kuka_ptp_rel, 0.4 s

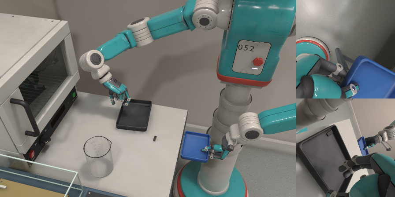R joints -8 63 22 71 100 -98 -125, 227 -383 56, 22 2 -98, -11 99 -1, 26, tips 10 13 82, 16 49 83, 4 49 83, -7 26 43, -14 25 39. L joints 69 16 -110 86 -117 30 -13, 303 -91 -15, 1 -94 -34, -13 -34 93, 0, tips 10 -25 81, 14 -34 83, 3 -34 82, -8 -33 80, -18 -33 72. Torso joints 356. Camera 845 -122 671, -72 -19 -67, -25 97 -1

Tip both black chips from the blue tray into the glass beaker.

R: PTP_REL {A1 2.75, A2 -1.37, A3 -3.40, A4 -3.40, A5 -0.94, A6 0.95, A7 -2.95}
R: GRIP(26.1)
